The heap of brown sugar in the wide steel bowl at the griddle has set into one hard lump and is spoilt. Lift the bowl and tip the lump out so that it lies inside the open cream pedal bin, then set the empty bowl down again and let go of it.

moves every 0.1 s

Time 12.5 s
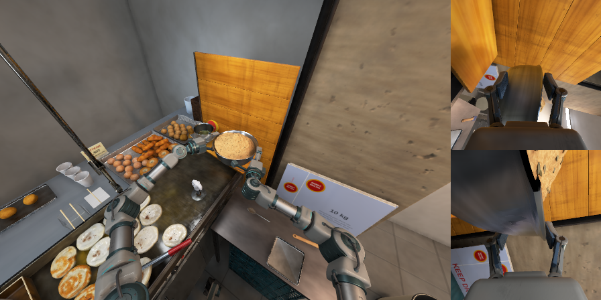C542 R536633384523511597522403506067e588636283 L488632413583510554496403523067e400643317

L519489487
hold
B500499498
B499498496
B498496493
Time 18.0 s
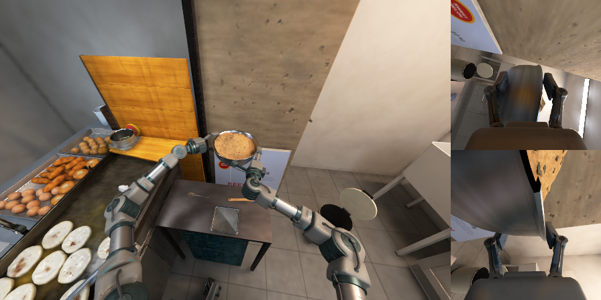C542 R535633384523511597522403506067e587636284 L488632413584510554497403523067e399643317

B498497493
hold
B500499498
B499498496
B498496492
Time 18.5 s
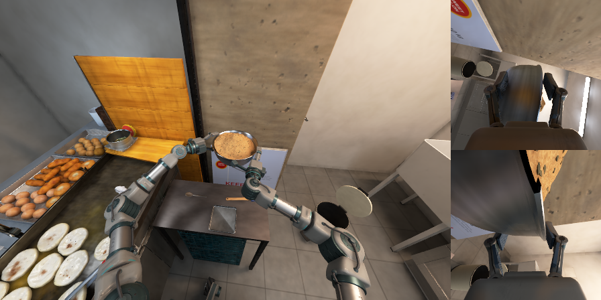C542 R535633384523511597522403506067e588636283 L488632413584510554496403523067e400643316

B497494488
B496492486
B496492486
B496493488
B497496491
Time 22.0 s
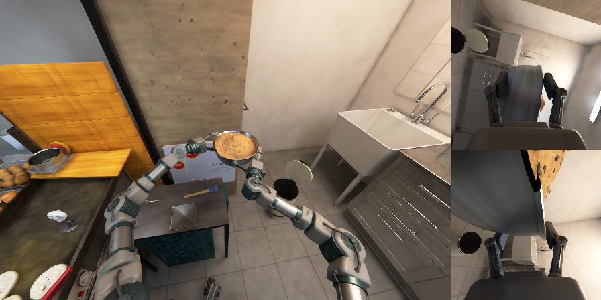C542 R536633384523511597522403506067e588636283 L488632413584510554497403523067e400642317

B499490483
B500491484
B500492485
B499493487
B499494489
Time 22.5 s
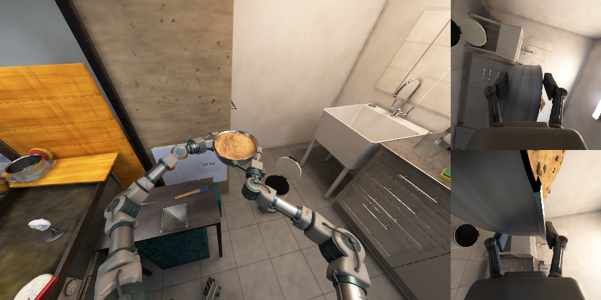C542 R535633384523512597522403506067e587636283 L488632413584510554497403523067e399643317

B499495491
B500496494
B500497496
hold
B500497495
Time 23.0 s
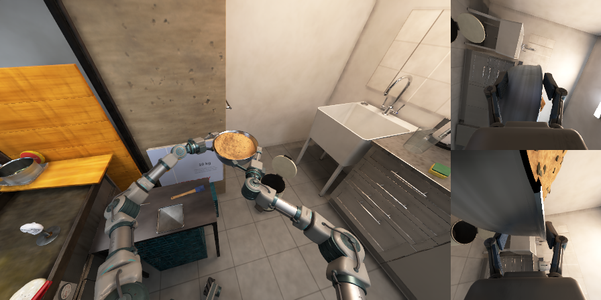C542 R535633384523512597522403506067e587636284 L488632413584510554497403523067e399643317

B500495491
B499493489
B499494490
hold
B504497500
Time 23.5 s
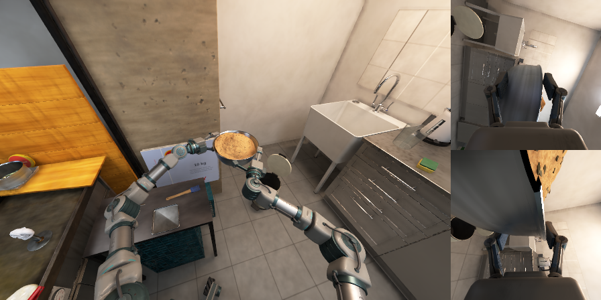C542 R536633384523511597522403506067e587636284 L488632413584510554497403523067e399642317

B511494504
B519489507
B527484510
B535479512
B541475514
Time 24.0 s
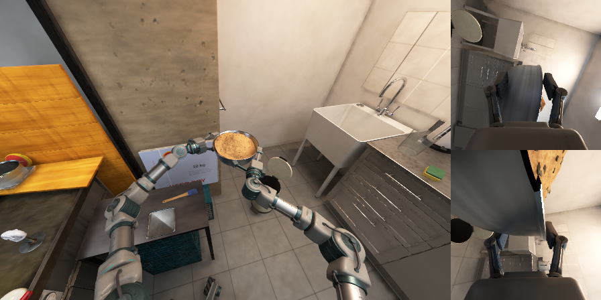C542 R537633384523511597522403506067e590636283 L489632413584509554496403523067e402642317

B547471516
B552469518
B556468519
B559466520
B560465521
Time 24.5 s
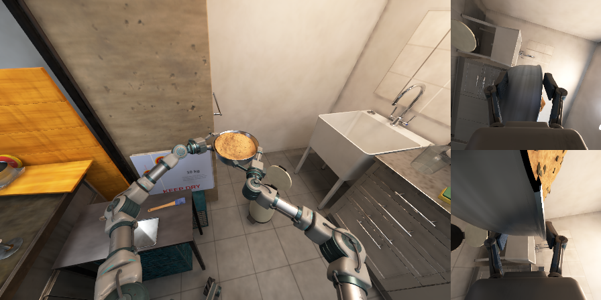C542 R536633384523511597522403506067e589636284 L489632413584510554497403523067e400642317

B559465521
B559465520
B557467519
B554468519
B549471517
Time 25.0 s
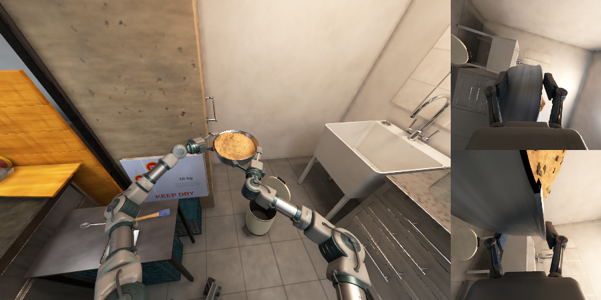C542 R535633384523512597522403506067e587636283 L488632413584510554497403523067e399643317

B543474515
B537478513
B530482510
B522487507
B513492505
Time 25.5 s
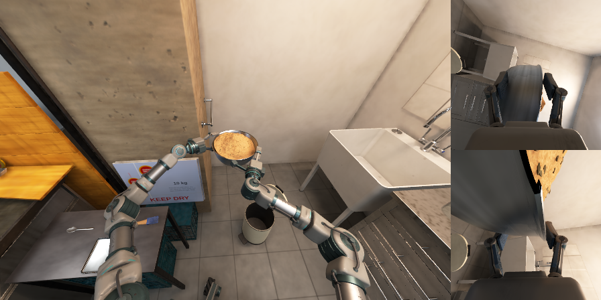C543 R534633384523512597522403506067e586636283 L487632413584510554497403523067e397643316

hold
B501499501
B501499500
hold
B503498501
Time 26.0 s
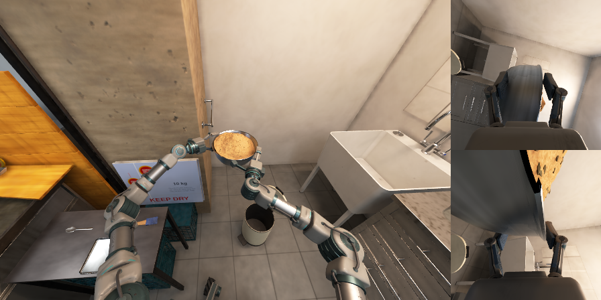C542 R535633385523511597522403506067e587636284 L488632413584509554496403523067e400643317

B504497502
B505496502
B506496502
B507496502
B507497502
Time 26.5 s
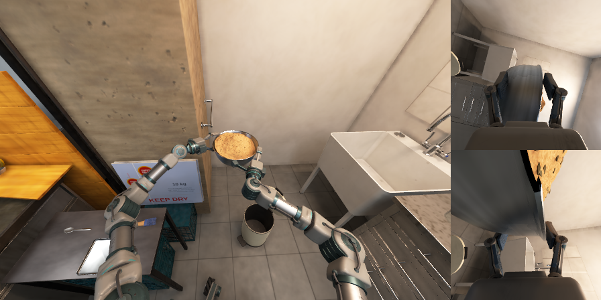C542 R536633384523511597522403506067e588636284 L488632413584510554496403523067e400643317

B507496502
B508496503
B508495503
B508495503
B509494503
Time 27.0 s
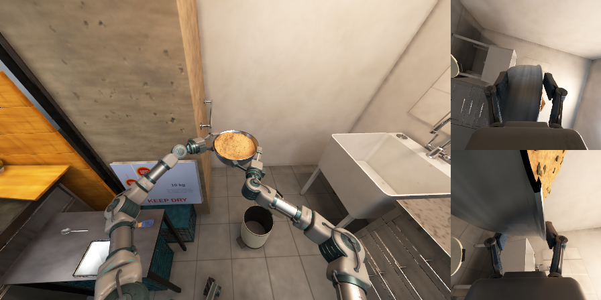C542 R536633384523512597522403506067e588636283 L488632413584510554496403523067e400643317

B510494503
B509494503
B509494503
B509495504
B509495504
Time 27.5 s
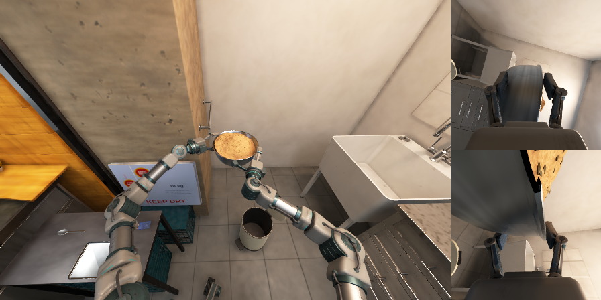C542 R536633384523511597522403506067e588636284 L488632413584510554497403523067e399643317

B509495503
B509495503
B508495503
B507495502
B507495502
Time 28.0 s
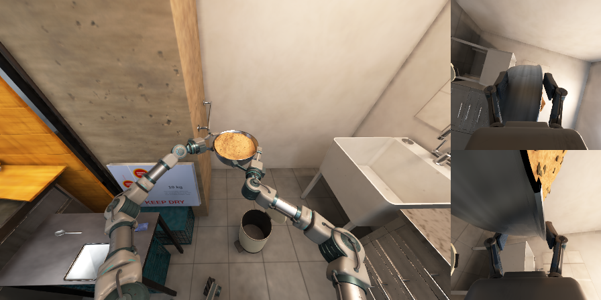C542 R536633384523512597522403506067e588636283 L488632413584510554496403523067e400643316

B506496502
B505497502
B505498502
B504498501
B503498501
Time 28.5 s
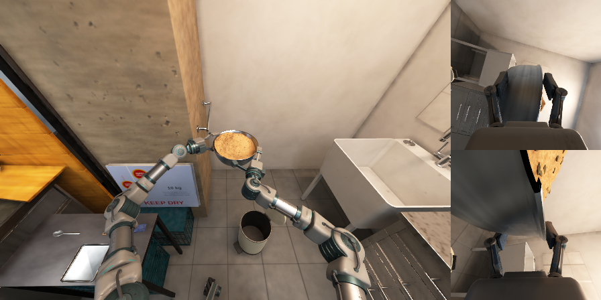C542 R535633384523511597522403506067e587636284 L488632413584510554497403523067e399643317

B502498501
hold
hold
hold
B501500500
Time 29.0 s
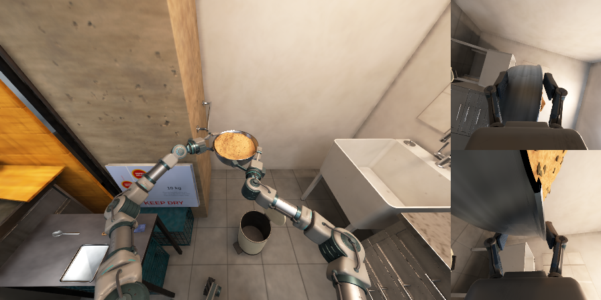C542 R536633384523511597522403506067e588636284 L488632413584510554496403523067e399643317

B502499500
hold
B502499501
B502499501
B503498501
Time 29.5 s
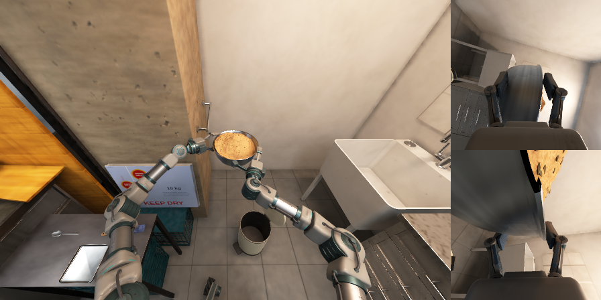C542 R536633384523511597522403506067e588636283 L488632413584510554496403523067e400643317

B503498501
B504498502
B504498502
B504497501
B504497501
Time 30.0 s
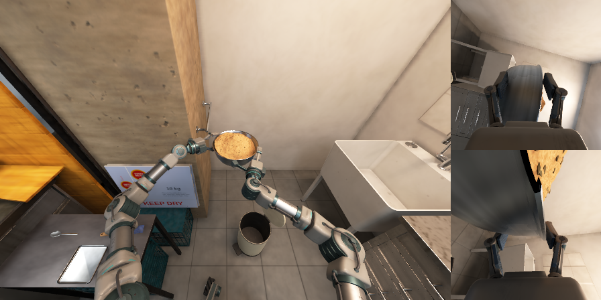C542 R536633384523511597522403506067e588636283 L488632413584510554496403523067e400643317

B504497502
B504498502
B505497501
B505497501
B505497502
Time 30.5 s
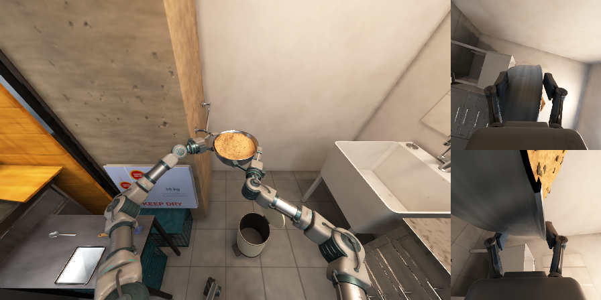C542 R536633384523511597522403506067e588636283 L488632413584510554496403523067e400643317

B504498502
B504497501
B504497501
B505497502
B504498502
